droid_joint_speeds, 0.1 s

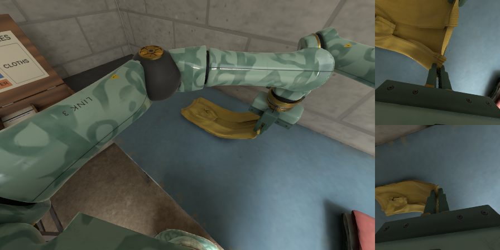R joints 107 29 -96 68 -116 105 31, 618 -205 961, 1 5 -100, -44 -90 -4, 7. L joints 107 -15 -94 61 125 -104 84, 495 -145 962, 10 -1 -99, -42 -90 -3, 7. Torso joints 267. Base. Camera 172 19 1298, 64 16 -76, 24 -97 0

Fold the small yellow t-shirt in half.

[0.20, -0.24, -0.07, -0.31, 0.05, 0.25, -0.20, 0.93, 0.18, 0.07, 0.09, -0.01, 0.21, -0.17, 0.01, 0.93, 0.000, 0.000, 0.000, 0.00]
